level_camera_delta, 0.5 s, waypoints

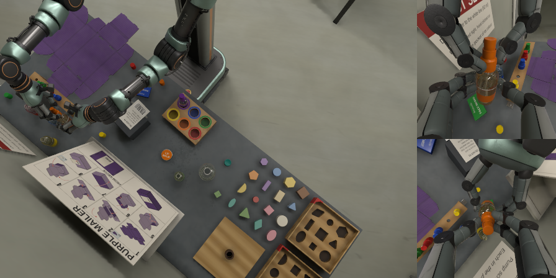R -552 1040 276, 22 92 -33, 14 -37 -92, 13, tips 0 -15 144, 12 17 146, -12 13 146. L -533 1080 257, -84 54 0, 19 30 93, 31, tips 0 25 145, 12 -23 146, -12 -23 146. Base. Camera 1303, 0 99 17, 100 0 0

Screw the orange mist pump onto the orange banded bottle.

R499499501500500500487t500527485i500476489m500479489 L500500500500500500486t500469486i500524491m500524491 B500500500
